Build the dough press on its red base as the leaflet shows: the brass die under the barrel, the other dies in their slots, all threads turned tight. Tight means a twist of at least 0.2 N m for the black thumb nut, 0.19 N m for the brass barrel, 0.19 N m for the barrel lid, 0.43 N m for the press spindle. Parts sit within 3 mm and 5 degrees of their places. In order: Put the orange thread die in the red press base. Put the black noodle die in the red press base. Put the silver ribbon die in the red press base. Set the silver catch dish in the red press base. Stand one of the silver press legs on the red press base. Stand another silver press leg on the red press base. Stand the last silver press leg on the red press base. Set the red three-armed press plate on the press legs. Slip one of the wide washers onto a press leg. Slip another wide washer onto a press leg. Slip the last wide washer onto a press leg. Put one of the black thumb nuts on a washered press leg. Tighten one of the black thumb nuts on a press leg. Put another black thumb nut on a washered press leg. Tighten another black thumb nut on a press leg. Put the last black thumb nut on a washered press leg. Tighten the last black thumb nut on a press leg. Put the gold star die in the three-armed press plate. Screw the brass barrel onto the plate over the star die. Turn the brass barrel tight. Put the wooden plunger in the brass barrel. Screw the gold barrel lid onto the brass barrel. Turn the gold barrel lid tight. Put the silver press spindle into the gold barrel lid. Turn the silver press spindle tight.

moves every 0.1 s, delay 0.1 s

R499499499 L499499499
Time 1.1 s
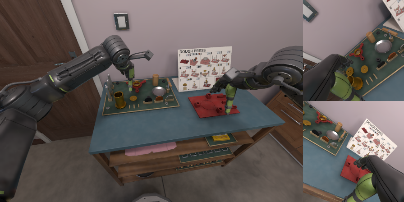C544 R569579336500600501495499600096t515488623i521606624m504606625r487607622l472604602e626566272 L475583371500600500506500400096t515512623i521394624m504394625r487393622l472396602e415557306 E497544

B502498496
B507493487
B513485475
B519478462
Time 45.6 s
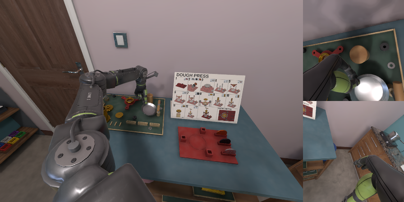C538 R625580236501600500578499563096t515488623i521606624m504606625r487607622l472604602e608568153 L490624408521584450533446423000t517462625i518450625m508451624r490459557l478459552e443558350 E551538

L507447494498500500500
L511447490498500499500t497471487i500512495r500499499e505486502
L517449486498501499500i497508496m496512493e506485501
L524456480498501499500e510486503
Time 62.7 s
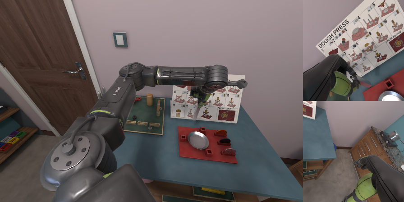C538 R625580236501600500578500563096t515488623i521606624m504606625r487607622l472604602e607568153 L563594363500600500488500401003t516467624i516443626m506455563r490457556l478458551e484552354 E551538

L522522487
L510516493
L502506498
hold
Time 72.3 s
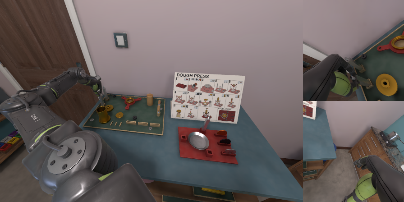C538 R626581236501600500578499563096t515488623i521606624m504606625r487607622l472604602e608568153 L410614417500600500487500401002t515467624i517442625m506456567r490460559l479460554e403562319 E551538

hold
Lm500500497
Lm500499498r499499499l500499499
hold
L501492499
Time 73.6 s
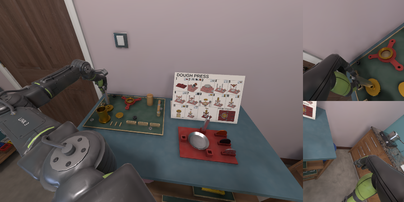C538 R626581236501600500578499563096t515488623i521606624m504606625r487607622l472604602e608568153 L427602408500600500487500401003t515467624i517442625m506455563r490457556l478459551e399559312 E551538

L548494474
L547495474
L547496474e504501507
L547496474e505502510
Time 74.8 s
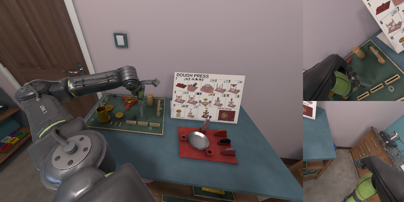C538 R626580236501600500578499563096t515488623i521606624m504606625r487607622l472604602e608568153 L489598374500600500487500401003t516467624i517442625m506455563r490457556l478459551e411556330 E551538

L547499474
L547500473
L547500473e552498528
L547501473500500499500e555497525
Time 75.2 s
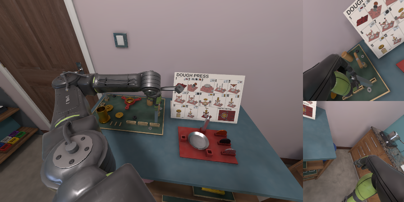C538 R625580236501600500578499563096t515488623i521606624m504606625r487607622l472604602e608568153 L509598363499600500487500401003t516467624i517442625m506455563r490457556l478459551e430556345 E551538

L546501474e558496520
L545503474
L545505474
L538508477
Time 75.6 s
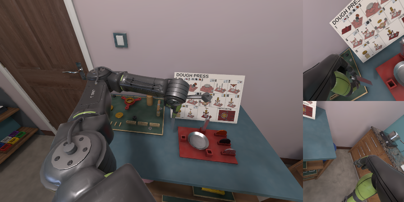C538 R625581236501600500578499563096t515488623i521606624m504606625r487607622l472604602e607568153 L530599351500600500488500401003t516467624i517442625m506455563r490457556l478459551e455555354 E551538

L528510483
L516509490
L505504496t505473489
hold
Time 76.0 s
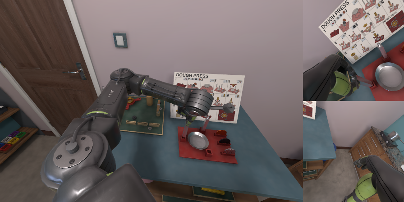C538 R625581236500600500578500563096t515488623i521606624m504606625r487607622l472604602e607568153 L543603344500600500488500401003t516467624i517442625m506455563r490457556l478459551e472557355 E551538

hold
hold
hold
hold
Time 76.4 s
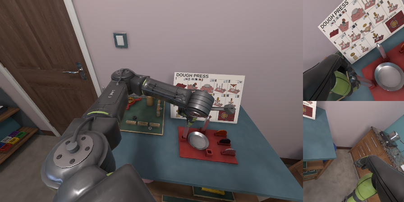C538 R625581236501600500578499563096t515488623i521606624m504606625r487607622l472604602e607568153 L543604344500600500487500401003t517467624i517442625m506455563r490457556l478459551e473557355 E551538

L498499501
hold
L498499500
hold
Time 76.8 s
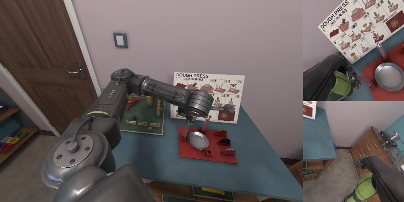C538 R625581236501600500578499563096t515488623i521606624m504606625r487607622l472604602e607568153 L543604344500600500487500401003t517467624i517442625m506455563r490457556l478459551e472557355 E551538

hold
L499501500500500501500
L499503501500500502500
L499503501
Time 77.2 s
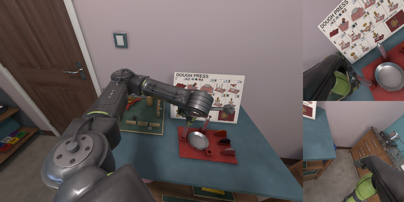C538 R625581236501600500578499563096t515488623i521606624m504606625r487607622l472604602e607568153 L543604344499600500487500401003t517467624i517442625m506455563r490457556l478459551e472557355 E551538

L499503501
L499506500
L499509499
L499510499
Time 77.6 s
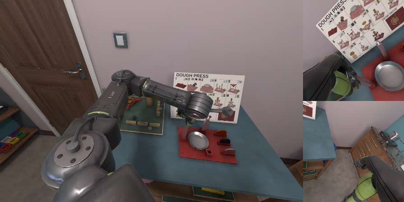C538 R625581236501600500578499563096t515488623i521606624m504606625r487607622l472604602e607568153 L543607345498600500488500401003t517467624i517442625m506455563r490457556l478459551e473558355 E551538

L499511500e500502500
L499511500
L499509500
L499505499
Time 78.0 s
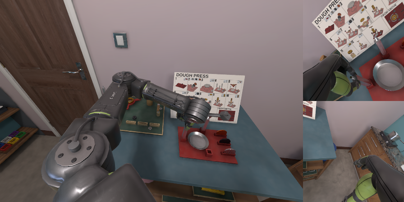C538 R625581236501600500578499563096t515488623i521606624m504606625r487607622l472604602e607568153 L543612345498600500488500401003t517467624i517442625m506455563r490457556l478459551e473560355 E551538

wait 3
L499500500t502486495i502514495
Lt500501500i500501500
Lt500502500i500498500
L499498500t500504500i499496500
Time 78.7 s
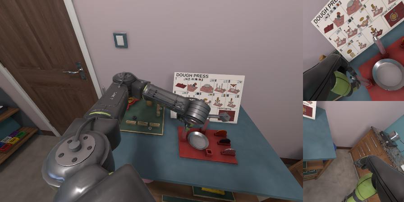C538 R625581236501600500578499563096t515488623i521606624m504606625r487607622l472604602e607568153 L543613345498600500487500401004t517468624i517442626m506455563r490457556l478459551e473561355 E551538

L499487500t500509500i499489500m500500502r500501502l500501502
L498475501t499515500i499483500m500501505r500500504l501503503
L492473504t499510500i499487500m500501504r500501504l501502505
L484476509m500501507r500503505l500501503
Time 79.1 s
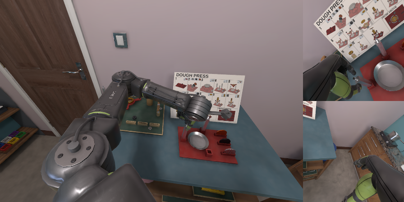C538 R625581236500600500578500563096t515488623i521606624m504606625r487607622l472604602e607568153 L543608345498600500487500401019t516477624i516431626m506456565r490457558l478460553e472559355 E551538

L473482518m500500506r500503504l500500502
L463487525m500500505r500501504l500500502
L457491529r500499503
L455493530m500500501r500500502l501500502
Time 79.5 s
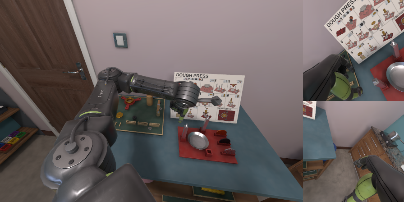C538 R625581236500600500578499563096t515488623i521606624m504606625r487607622l472604602e607568153 L532600352498600500488500401027t516482624i515424626m506457573r490460563l478461557e457556354 E551538

L455495530r500500502l501500502
L456495529
L457495529
L457496529
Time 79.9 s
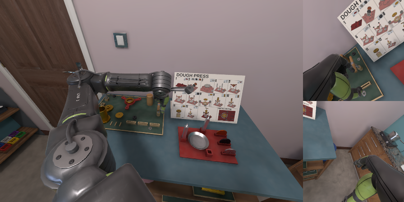C538 R625581236501600500578499563096t515488623i521606624m504606625r487607622l472604602e608568153 L513598365499600500487500401027t516483624i515424626m506457574r490460566l479461559e434556347 E551538

L456497529
L456497529
Re500500501 L456497529e471503474
L456498529e476505476
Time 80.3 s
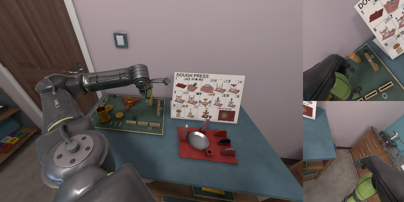C538 R625581236501600500578499563096t515488623i521606624m504606625r487607622l472604602e608568153 L494597379499600500487499401027t516483624i515424626m506457574r490460566l479461559e417555335 E551538

L457498529
L457498529
L457498529
L457499529
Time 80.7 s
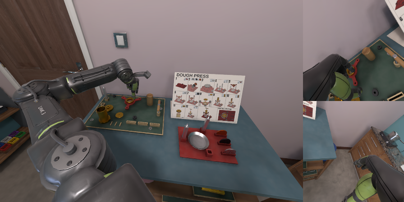C538 R626580236501600500578499563096t515488623i521606624m504606625r487607622l472604602e608568153 L474596392499600499487499401027t516483624i515424626m506457574r490460566l479461559e408557326 E551538

L457499529e493505489
L456499529
L457500529
L457501528501500500500
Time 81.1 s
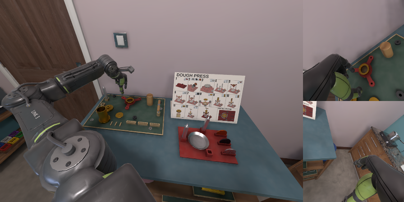C538 R626580236501600500578499563096t515488623i521606624m504606625r487607622l472604602e608568153 L455596405499600499487499401027t516483624i515424626m506457574r490460566l479461559e405558322 E551538

L457500529
L457500529
L457502529
L457503529
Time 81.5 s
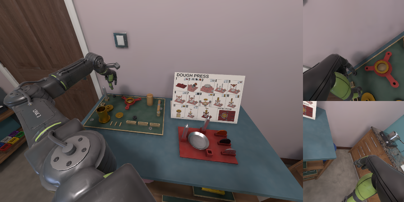C538 R626580236501600500578499563096t515488623i521606624m504606625r487607622l472604602e608568153 L436597418500600500487500401027t516482624i515424626m506457574r490460566l479461559e407557324 E551538

L458505528
L461506526
L470509521500500500500
L480510514
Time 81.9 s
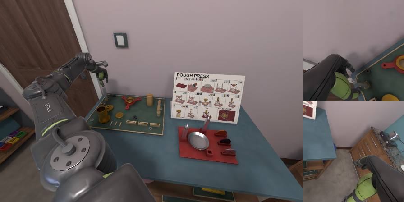C538 R626580236501600500578499563096t515488623i521606624m504606625r487607622l472604602e608568153 L417600431500600500487500401027t516482624i515424626m506457574r490460566l479461559e414557332 E551538

L490506507
hold
hold
hold
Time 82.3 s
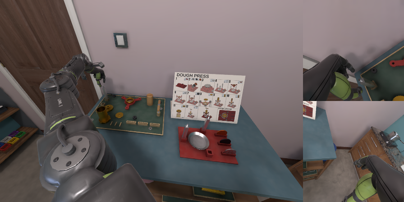C538 R626580236501600500578499563096t515488623i521606624m504606625r487607622l472604602e608568153 L412603435500600500487500401027t516482624i515424626m506457574r490460566l479461559e420556338 E551538

hold
hold
L501499498
L502498498
hold
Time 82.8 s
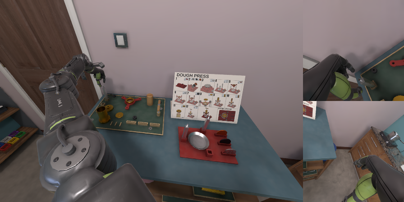C538 R626580236501600500578499563096t515488623i521606624m504606625r487607622l472604602e608568153 L412603435500600500487500401027t516482624i515424626m506457574r490460566l479461559e420556337 E551538

hold
hold
L501506499t499495500i500506500
L500513499
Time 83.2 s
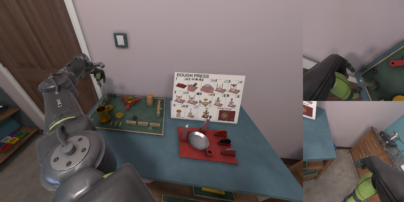C538 R626580236501600500578499563096t515488623i521606624m504606625r487607622l472604602e608568153 L412603435500600500487500401027t515482624i515424626m506457574r490460566l479461559e420556337 E551538

L500515499i500506500
L500515499501499500500t500496500i500506500
L501515498i500506500
L500513498500500500500t500496500i500506500
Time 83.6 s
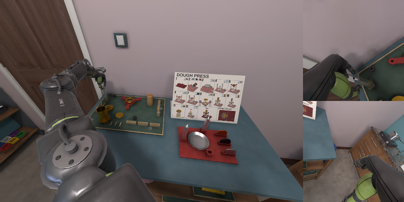C538 R626580236501600500578499563096t515488623i521606624m504606625r487607622l472604602e608568153 L412611435500600500488500401017t515477624i515432626m507457574r490460566l479461559e420557337 E551538

L500507499t500496500i500506500
Lt500496500i500506500
Lt500496500i501507500
Lt500496500i501507500
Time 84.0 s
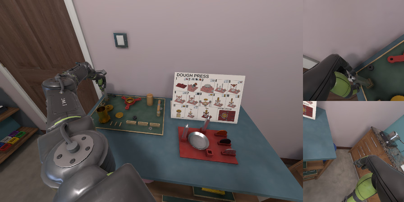C538 R626580236501600500578499563096t515488623i521606624m504606625r487607622l472604602e608568153 L412614435500600500487500401009t515472624i515439626m507457574r490460566l479461559e420557338 E551538

Lt500496500i501507500
Lt500495499i501506498
Lt502485495i503516493m500500498r500500497l500499498
Lt503474490i505525487m500500497l500500497
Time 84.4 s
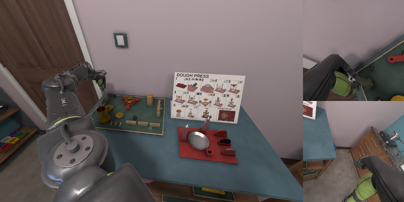C538 R626580236501600500578499563096t515488623i521606624m504606625r487607622l472604602e608568153 L412614435500600500487500401005t515471625i516444626m507457574r490460566l479461559e420557338 E551538

Lt503472489i505527486m500500497r500500497l501500497
Lt503472489i505527486m500500497r500500497l501499498
Lm500500497r500500497l501499498
Lm500500497r500500497l500500498
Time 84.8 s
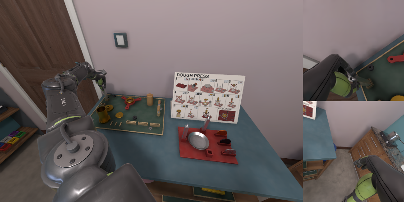C538 R626580236501600500578499563096t515488623i521606624m504606625r487607622l472604602e608568153 L412614435500600500487500401003t515469624i516445625m507456570r490460562l479460556e420557338 E551538

Lm500500497r500500497l500500498
hold
L501491498m500500497r500499497l500499498
L501478498
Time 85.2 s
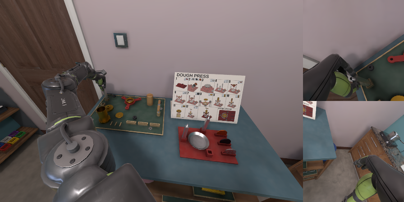C538 R626580236501600500578499563096t515488623i521606624m504606625r487607622l472604602e608568153 L412614435500600500487500401003t515469624i516445625m507456566r490460559l479460553e420557337 E551538

L509469497
L524467495t504472489m500499498r499499499l500499499
L537470492
L546476489
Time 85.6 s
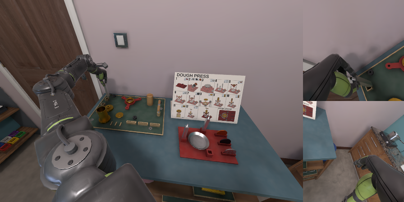C538 R626580236501600500578499563096t515488623i521606624m504606625r487607622l472604602e608568153 L419602433500600500488500401004t515469624i516444626m507456564r490458557l478459552e417556335 E551538

L550481486r500499499
L551484485
L551487483
L551488481
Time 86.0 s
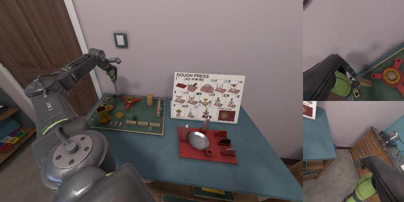C538 R626581236501600500578499563096t515488623i521606624m504606625r487607622l472604602e608568153 L440594428500600500488500401004t515469624i516445626m507455563r490458556l478458551e414556332 E551538

L551489480
L551490479
L550490477
L549491475
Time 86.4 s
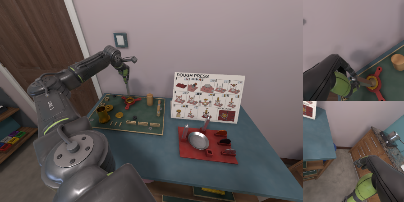C538 R626581236501600500578499563096t515488623i521606624m504606625r487607622l472604602e608568153 L463590419500600500488500401004t515469624i516445625m507455563r490458556l478458551e415555333 E551538

L549492474
L548492473
L547493472
L547494471
